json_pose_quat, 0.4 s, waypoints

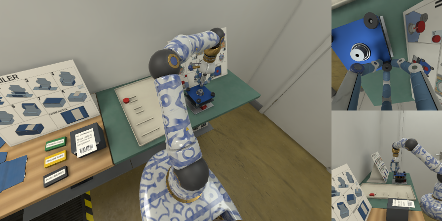R 436 -336 100, 0 0 -100, 72 -70 0, 22, tips 0 -19 147, 17 10 147, -17 9 147. Base. Camera 6 118 613, 54 -27 -80, -45 -89 0
{"arm": {"position": [0.436, -0.336, 0.100], "rotation": [0.000, -0.921, -0.389, 0.001], "gripper": 0.022, "thumb": [0.000, -0.019, 0.147], "index": [0.017, 0.010, 0.147], "middle": [-0.017, 0.009, 0.147]}, "base": [0.000, 0.000, 0.000]}

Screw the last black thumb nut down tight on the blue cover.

{"arm": {"rotation": [0.001, -0.997, -0.077, 0.002], "gripper": 0.005, "thumb": [0.000, -0.012, 0.144], "index": [0.009, 0.005, 0.143], "middle": [-0.008, 0.005, 0.143]}}
